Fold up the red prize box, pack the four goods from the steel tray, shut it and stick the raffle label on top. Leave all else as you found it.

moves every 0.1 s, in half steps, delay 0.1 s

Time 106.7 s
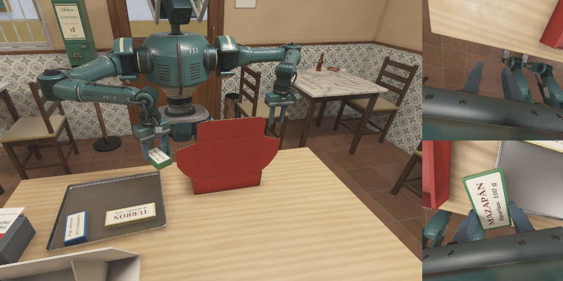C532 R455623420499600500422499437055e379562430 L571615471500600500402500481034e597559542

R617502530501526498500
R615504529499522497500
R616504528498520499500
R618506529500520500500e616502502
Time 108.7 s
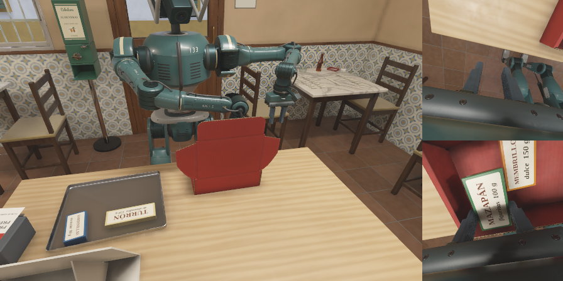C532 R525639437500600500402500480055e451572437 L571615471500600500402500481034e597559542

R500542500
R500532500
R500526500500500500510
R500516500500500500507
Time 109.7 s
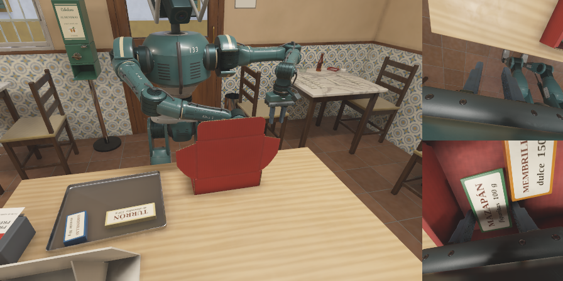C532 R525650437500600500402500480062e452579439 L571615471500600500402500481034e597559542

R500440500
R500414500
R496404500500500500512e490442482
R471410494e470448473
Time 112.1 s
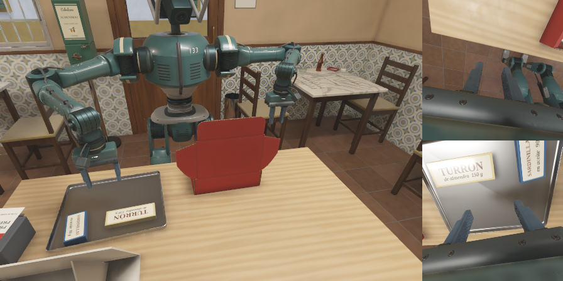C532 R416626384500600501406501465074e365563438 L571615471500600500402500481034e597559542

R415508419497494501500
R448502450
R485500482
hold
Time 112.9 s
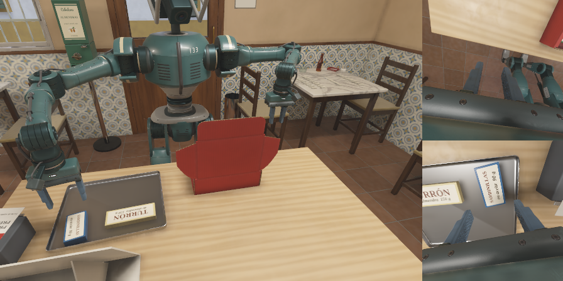C532 R399628368500600500408500462070e368564436 L571615471500600500402500481034e597559542

R499580497
R501562498
R500552500e512518496
R501544498e512512496
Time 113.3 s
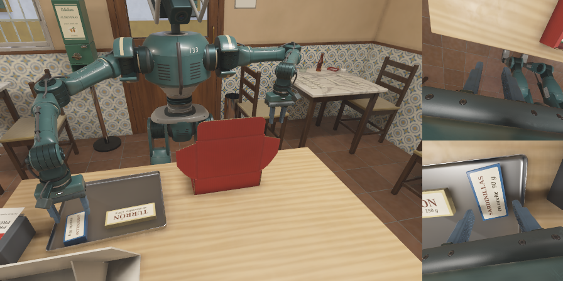C532 R399644368500600500408500462068e371571435 L571615471500600500402500481034e597559542

R500528500
hold
hold
R500498500500500500476
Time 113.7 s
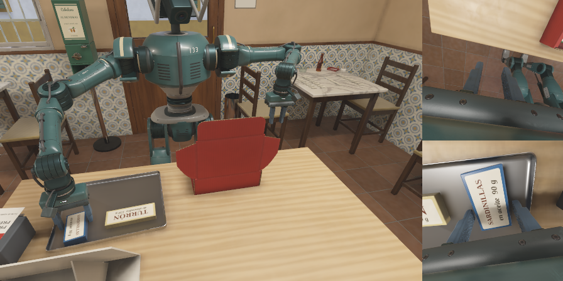C532 R399650368500600500408500462068e372573435 L571615471500600500402500481034e597559542

hold
hold
hold
hold
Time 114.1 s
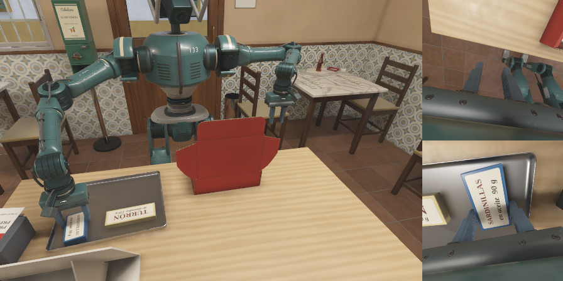C532 R399650368500600500408500462056e372573435 L571615471500600500402500481034e597559542

hold
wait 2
R502474501
R506446501
R524428507
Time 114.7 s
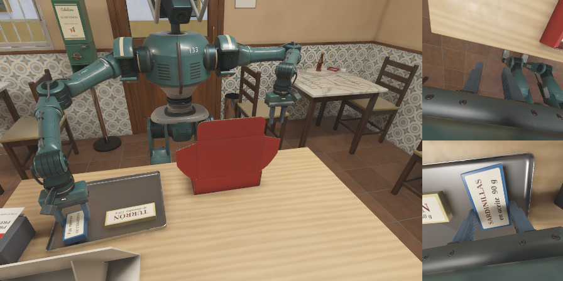C532 R400646368500600500408500462055e372572435 L571615471500600500402500481034e597559542

R542426516
R558426523
R568430531
R575446550501502498500e498476499
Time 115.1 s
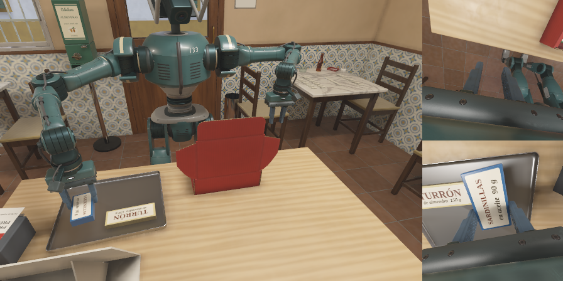C532 R410630372500600499408499462055e370566435 L571615471500600500402500481034e597559542

R577466569501504498500e495478501
R576484583500506500500
R578494591502508501500
R580498592503506499500
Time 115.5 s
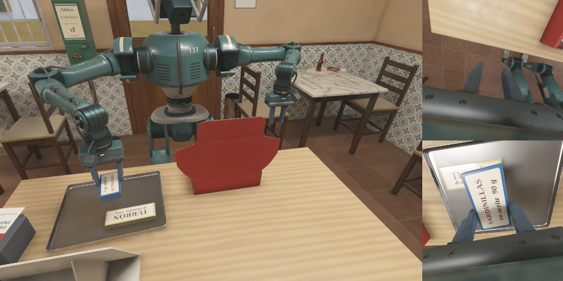C532 R427623387499600499406499465055e369562435 L571615471500600500402500481034e597559542

R577500593501506498500
R577500593501506498500
R581500590501506498500e537502480
R589500581503506499500e556500473
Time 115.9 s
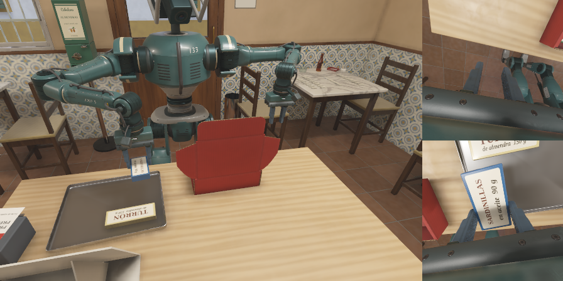C532 R444623408500600499405500470055e372563433 L571615471500600500402500481034e597559542

R594502573503506499500e572500469
R604506560500506500500
R609506547500506500500
R615506538501506498500
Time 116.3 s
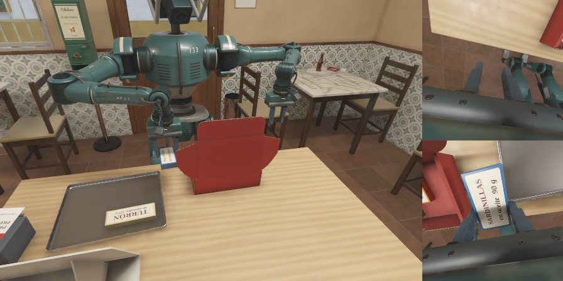C532 R466624423499600500403499474055e388563427 L571615471500600500402500481034e597559542

R614508531499506497500
R615510529498506499500
R606508529500506500500e606504505
R566504518e564496506
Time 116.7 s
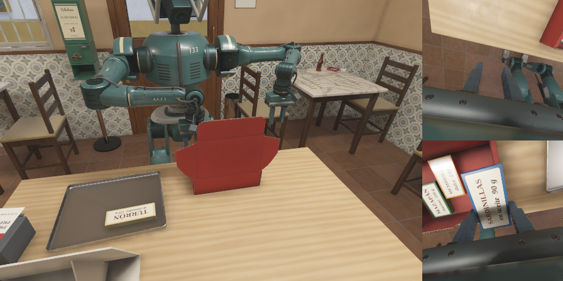C532 R491626430499600500402499479055e413566424 L571615471500600500402500481034e597559542

R520500505e515498502
hold
hold
hold
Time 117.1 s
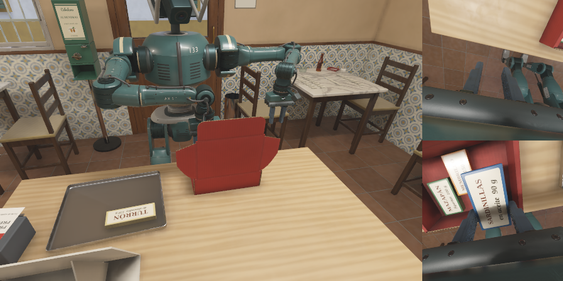C532 R496626431500600500402500480055e422566425 L571615471500600500402500481034e597559542

hold
R498534499
R499570497
R501580498
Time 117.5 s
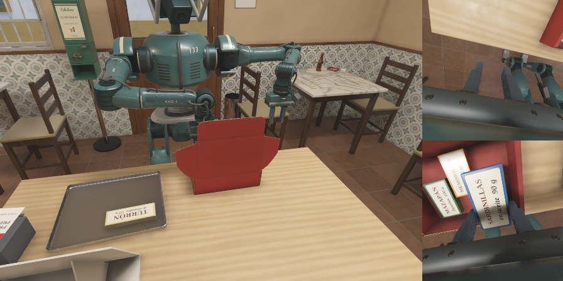C532 R496631431500600501402500480055e422568425 L571615471500600500402500481034e597559542

R502572501
R500560500498500499500
R500546500
R500536500e502512504
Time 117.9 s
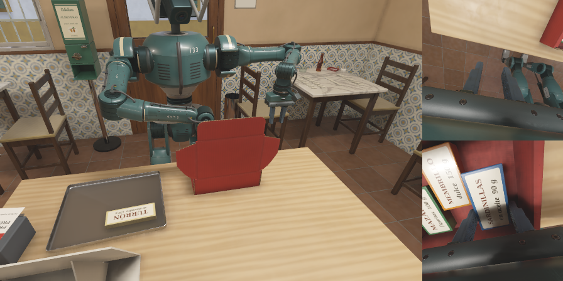C532 R496646431500600500402500480055e422576427 L571615471500600500402500481034e597559542

R500528500500500500510
R500514500500500500508
R500508500
hold
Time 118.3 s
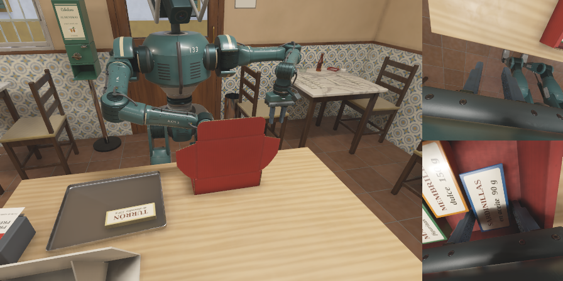C532 R496651431500600500402500480063e423579427 L571615471500600500402500481034e597559542

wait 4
R498500499
hold
hold
hold
R499470502
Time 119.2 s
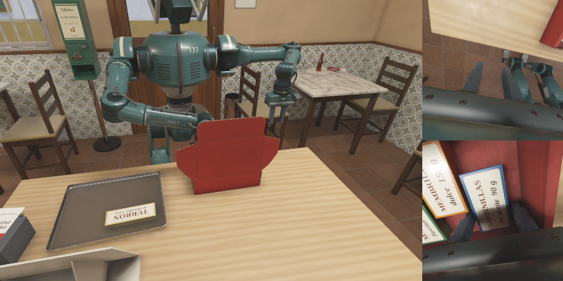C532 R496651431500600500402500480063e423579427 L571615471500600500402500481034e597559542

R499438502
R500414500
R496404500500498500509e493444489
R474406494500488500500e472444488
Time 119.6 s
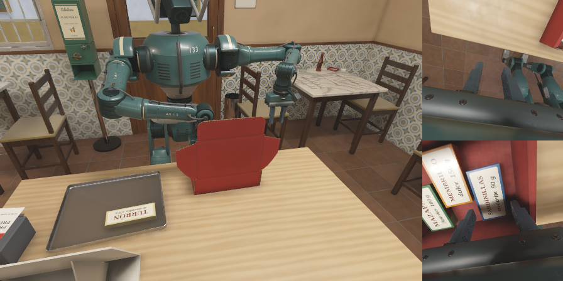C532 R496639431500600500402500480063e422574426 L571615471500600500402500481034e597559542

R445420486502476501500
R412454475502462501500
R388488468499450502500
R377502464499444502500
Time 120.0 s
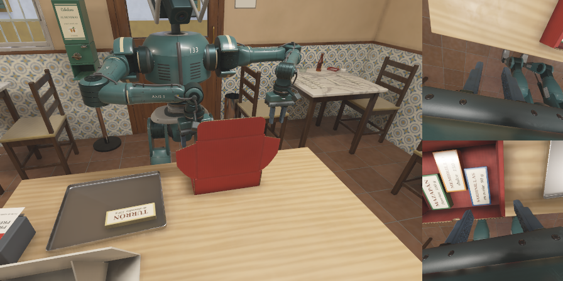C532 R484623428500600500407500463072e409564424 L571615471500600500402500481034e597559542

R376504458502442501500e382490522
R388506445502440501500
R404508426499436502500
R424510408499430502500
